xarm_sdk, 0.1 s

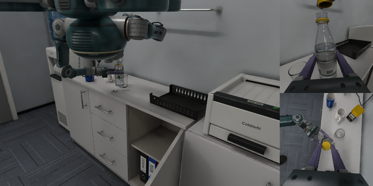R 344 35 1104, 15 33 -93, 90 -43 -1, 31. L 359 35 964, 49 -87 -7, -87 -49 0, 59. Camera -889 -497 1357, 88 28 -38, 30 -95 0
right.set_servo_cartesian([344.1, 34.9, 1104.3, -179.6, -21.3, 64.6])
right.set_gripper_position(325)
left.set_servo_cartesian([358.7, 34.6, 963.6, -178.3, -86.2, -62.1])
left.set_gripper_position(624)

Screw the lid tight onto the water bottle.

right.set_servo_cartesian([348.9, 42.7, 1100.3, -179.8, -21.6, 64.5])
right.set_gripper_position(274)
left.set_servo_cartesian([358.8, 34.6, 964.3, -178.0, -86.2, -62.5])
left.set_gripper_position(607)
